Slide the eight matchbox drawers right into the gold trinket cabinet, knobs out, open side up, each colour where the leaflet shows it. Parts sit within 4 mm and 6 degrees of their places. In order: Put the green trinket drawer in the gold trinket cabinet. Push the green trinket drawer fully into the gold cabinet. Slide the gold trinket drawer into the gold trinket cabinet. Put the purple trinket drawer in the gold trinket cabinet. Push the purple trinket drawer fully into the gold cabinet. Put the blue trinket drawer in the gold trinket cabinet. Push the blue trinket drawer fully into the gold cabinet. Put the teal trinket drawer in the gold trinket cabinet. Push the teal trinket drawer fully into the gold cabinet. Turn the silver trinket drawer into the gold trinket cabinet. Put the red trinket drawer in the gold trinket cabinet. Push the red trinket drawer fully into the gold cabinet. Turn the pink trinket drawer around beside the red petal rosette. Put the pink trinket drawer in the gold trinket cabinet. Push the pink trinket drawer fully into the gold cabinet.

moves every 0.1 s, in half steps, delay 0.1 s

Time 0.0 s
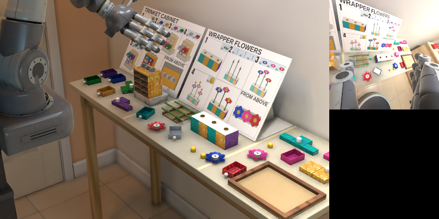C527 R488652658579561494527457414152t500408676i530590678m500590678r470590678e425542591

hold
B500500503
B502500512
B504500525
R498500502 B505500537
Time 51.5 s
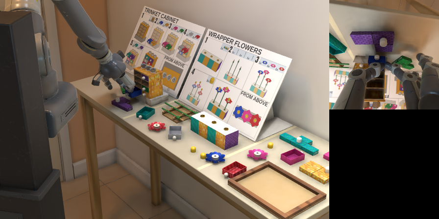C527 R462715710540584536435499576000t500491676i530594677m500509678r470595676e395573650

R503500504r500499500
R503500504i500501500
Rr500501499
hold
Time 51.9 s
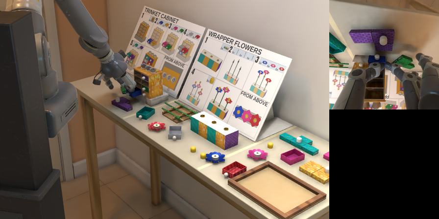C527 R463715710539585536435498576000t500490676i530594676m500509678r470593676e396573650

hold
Rt500505498m500492497
R500498500t500501500m500499500r500499500
Rt500499500m500501500
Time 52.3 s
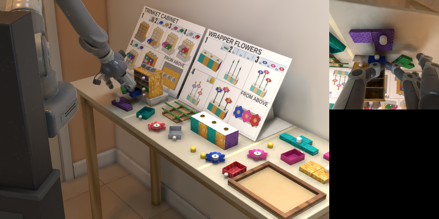C527 R463715710539585536435498576000t500490676i530594676m500510679r470594676e396573650

R500496500t500497500m500502500
R500496498t500496499m500503499
R498496498t500492499i500507497m500507499r500508497
R495494497i500517491m500506500r500518491
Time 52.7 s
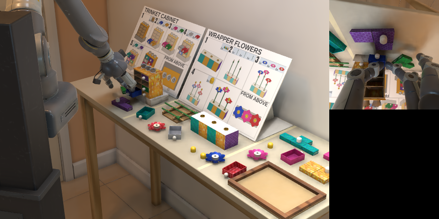C527 R462714710539585536435498576005t500486676i530596676m500514678r470595676e396572649

R493488495i500523486m500504500r500522487
R491482494i500519487m500501500r500519488
R486478488498498500500i500513490r500514490
R479486483498496500500i500508494r500509493
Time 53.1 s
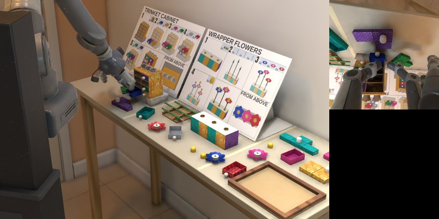C527 R460711709539585536434498575013t500481675i530619661m500518678r470620661e394569647

R476496480500496498500i500505496
R474508478500496498500
R474516480500494500500i500501499
R480524481498494500500r500501499
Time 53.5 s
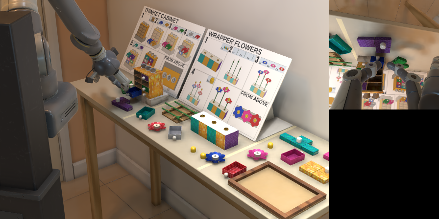C527 R454712704538585537431499572013t500481675i530624657m500518678r470624658e390568645

R488528488
R495526497500498498500
R505518505500498498500
R516508511500498500500
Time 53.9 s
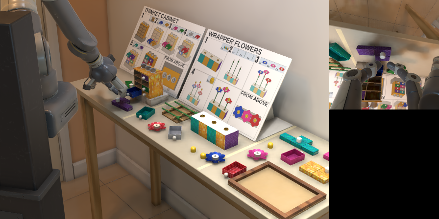C527 R454717703538585537430500571013t500481675i530625657m500518678r470625657e389572648

R526500518
R530498521
R528498521
R524498518
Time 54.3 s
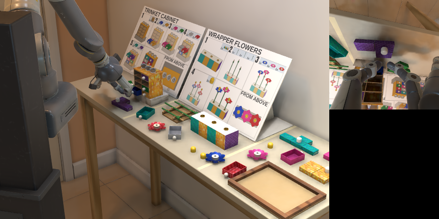C527 R459717707538585538429500571013t500481675i530625657m500518678r470625657e395573650

R521498515
R514498512
R507500507
R505500503
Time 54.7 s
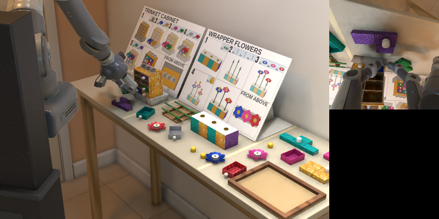C527 R462717710538585537429500571013t500481675i530625657m500518678r470625657e398573651

hold
Rt500499501
hold
R500498498
R491494485
R486488468500498500500
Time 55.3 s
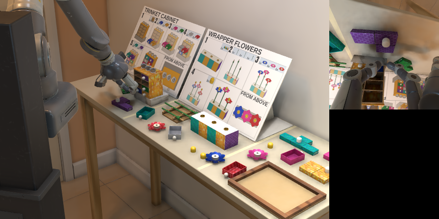C527 R462716710538585538429500571014t500480676i530625657m500518678r470625657e397573650

R489484439498492502500
R499484415497484505500
R513490400495478505500
R522494395493476507500
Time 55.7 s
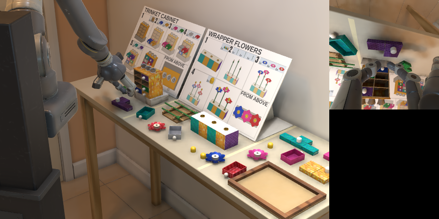C527 R461713695533586539424500565014t500480676i530625657m500518678r470625657e405564643

R527498400493476507500
R533500411495478507500
R534508439497486505500
R533512470499494504500
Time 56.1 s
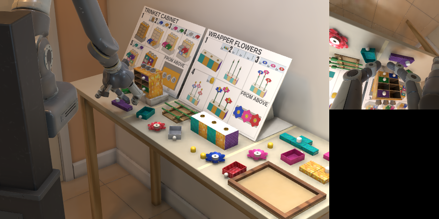C527 R468713674522589541414499550014t500480676i530625657m500518678r470625657e422559636

R520510488498498502500
hold
hold
hold
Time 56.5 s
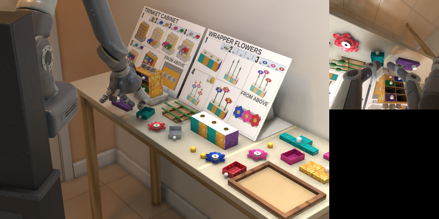C527 R471714672521589540413498550014t500480676i530625657m500518678r470625657e426559636

R505516507
R511532514
R509536517
R506528513t500505500m500496500
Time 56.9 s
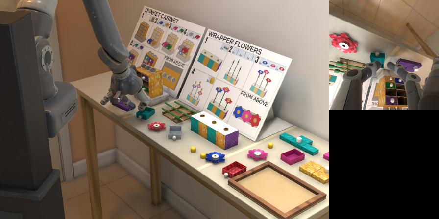C527 R472720675521589540413498550014t500480676i530625657m500518678r470625657e427564641

R505518507t500506500m500495500
R503512504t500506500m500495500
R500506502t500506500m500495500
R500502500t500506500m500495500
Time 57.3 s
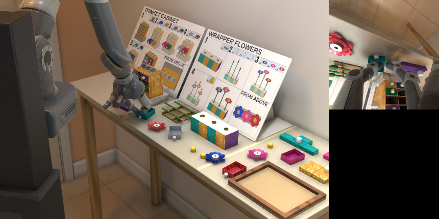C527 R473723676521589540413498550004t500485676i530625657m500513678r470625657e428567643

Rt500505500m500495500
Rt500504498i500499501m500494497r500499501
Rt500510495i500495505m500484492r500494505
R498500500t500516491i500493506m500474486r500493506
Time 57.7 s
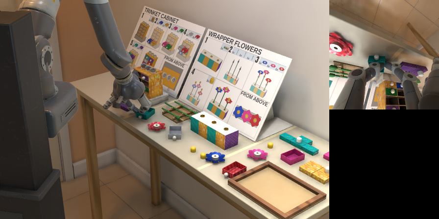C527 R473723676521589540413498550000t500489676i530624657m500510678r470624657e428567643

R490484502t500512494i500492507m500480490r500492506
R481464507502502500500t500506497i500490507m500488495r500492506
R469446522504504497500i500493505r500492506
R458434538505508495500i500494504r500492505
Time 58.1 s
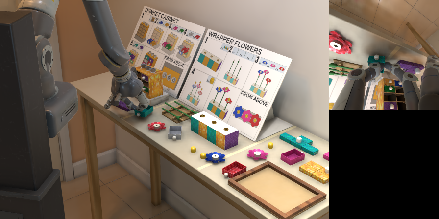C527 R470718677522589541414498551000t500490675i530612667m500509678r470614665e423561639

R453430557505516495500t500508496i500493505m500487494r500492505
R453436569503520495500t500510495m500484492r500492505
R456448573507520493500t500512495i500497502m500482491r500492505e405490492
R460462570514518487500t500514493i500502499m500478488r500492505e399508506
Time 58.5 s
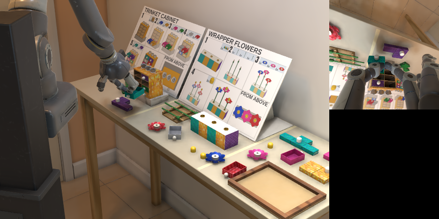C527 R459702692531585542421499562000t500490675i530605672m500509677r470603672e404555634

R472478560516512485500t500516492m500475487r500494503
R484494546514504487500t500517492m500474486
R493500530511500492500
Rr500498501
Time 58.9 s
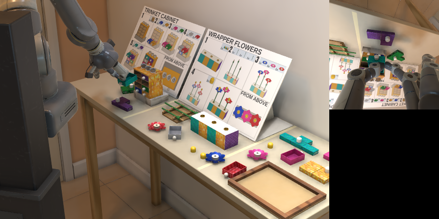C527 R455699702540579547424499566000t500490675i530608671m500509677r470597675e390559637

Rt500512494m500479490r500497501
R500500498500500498500t500507497i500499500m500488494
R500500500t500506497m500489495
Ri500498501
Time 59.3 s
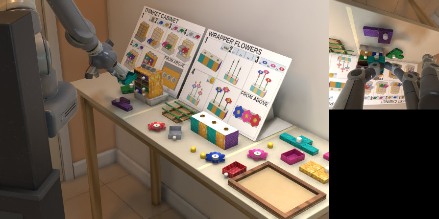C527 R455699702541578548424499566000t500490675i530607671m500509677r470594677e388560637

R502500500i500495503
R507502505
R514502510
R516502511
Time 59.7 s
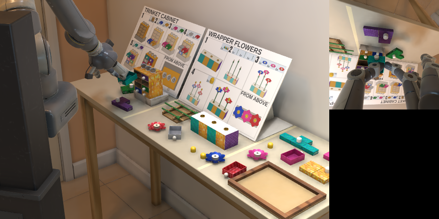C527 R456699704541578548425499566000t500490675i530602673m500509677r470594677e390561638

R514500510
R509500506
R505502503
R506502501498500502500
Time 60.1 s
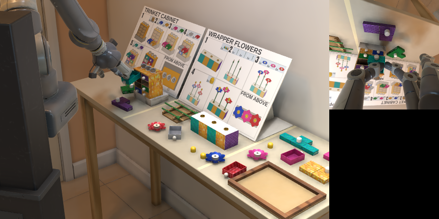C527 R458700705541578548425499566000t500490675i530602674m500509677r470594677e392561639

R506502499496502503500
R507498505492508510500
R507492515485514517500
R512488520483516519500t500508497i500499500m500486494
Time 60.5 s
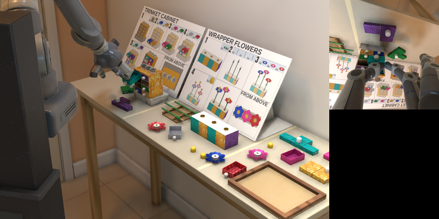C527 R459700706539582543427499569000t500490675i530602674m500509677r470594677e397559638

R514488520485518517500t500510496m500483492
R511490516490512512500t500508497i500498501m500486494
R508496511i500496502
R507498505t500507497m500488495
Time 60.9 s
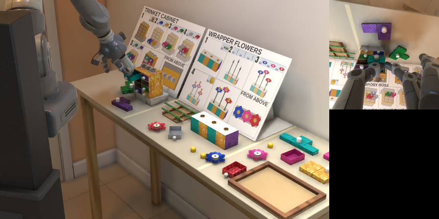C527 R462698710534589531435498576000t500490675i530599675m500509677r470594677e403559638

R505500503i500498501
Ri500499500
hold
hold
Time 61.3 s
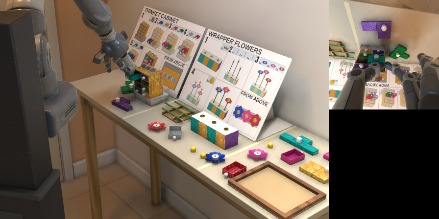C527 R463698710533589531435498576000t500490675i530596676m500509677r470594677e404559638

R500498500t500504498i500499500m500493497
Rt500501500i500500501m500499500
R500496500t500499500i500501500m500501500
R500496500t500497500m500502500
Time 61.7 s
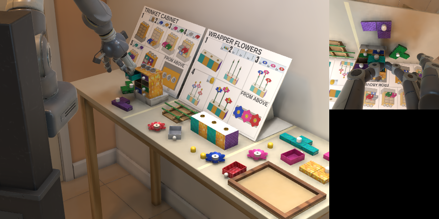C527 R463697710533589531435498576000t500489676i530597676m500510678r470594677e404559638

R500496500t500496500m500503500
R500496498t500493500i500505497m500506500r500506497
R497494496i500515491r500516491
R493490495i500520487r500520489
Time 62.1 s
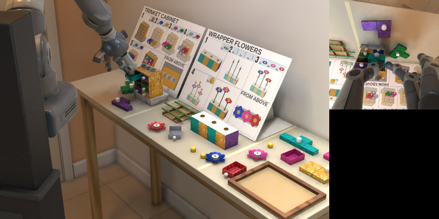C527 R463696710533589531435498576007t500484676i530600674m500515678r470597675e403558637

R488482492i500516489r500520488
R486478488500498498500i500513490r500514490
R481484483501496496500t500499500i500509493r500509492
R474496480503496495500r500506495
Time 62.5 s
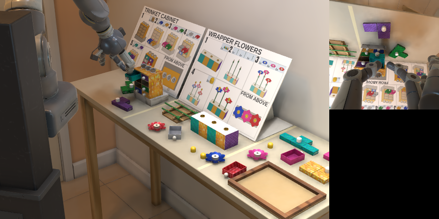C527 R459692707534588532433499574013t500481676i530621659m500517678r470621660e400555634

R474508478503496495500
R474516478503494493500i500501499
R480526481503494493500
R485530486503494495500
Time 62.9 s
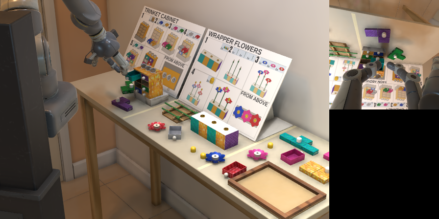C527 R454696703536586536430499572013t500480676i530624657m500517678r470625657e393556633

R495526495501496496500
R505516503502498498500
R517508513
R526502518
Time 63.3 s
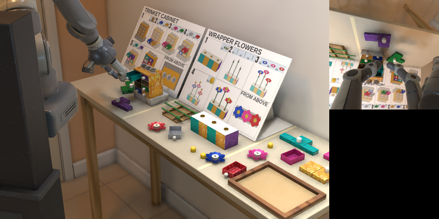C527 R455700703537585538429500570013t500480676i530624657m500517678r470625657e393559637

R528498521
R528498521500498500500
R526498518
R521498517
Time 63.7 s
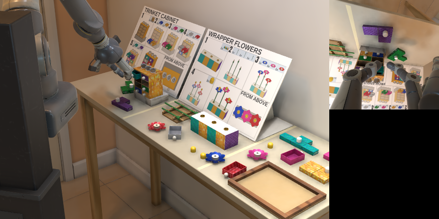C527 R461699708537585538428500570013t500480676i530624657m500517678r470625657e398560639

R514500512
R507500507
R504500501
hold
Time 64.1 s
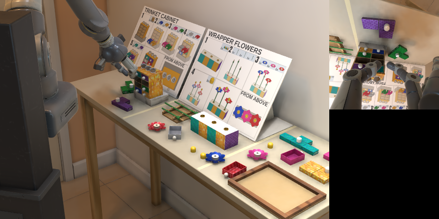C527 R463699710537585538428500570013t500481676i530624657m500517678r470625657e400560640

hold
R494494487
R487488470
R494492444500496500500
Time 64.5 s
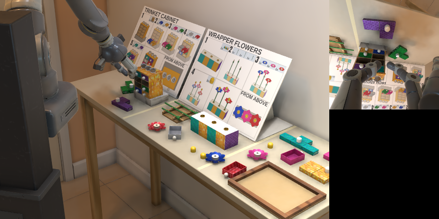C527 R461698705537585538428500569013t500481676i530624657m500517678r470625657e399558637

R509500425500490500500
R528508416498482500500
R538514414496474503500e582476469
R541518411496472503500e590482470
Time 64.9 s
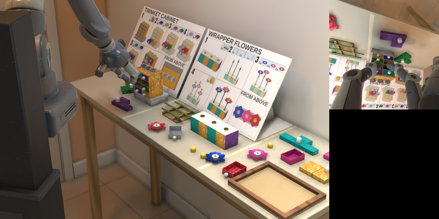C527 R466699689532585541420501560013t500481676i530624657m500517678r470624657e410553631

R543518409497474505500e590488468
R547518408497476505500e588494468
R546520406496476503500e586500471
R546520406498476502500e582504471
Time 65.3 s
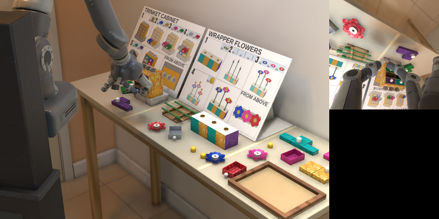C527 R477704667521587545409500541013t500481676i530624657m500517678r470624657e429551625

R546520406498476502500
R546520406496476503500
R547520408496476503500
R547520412496474503500
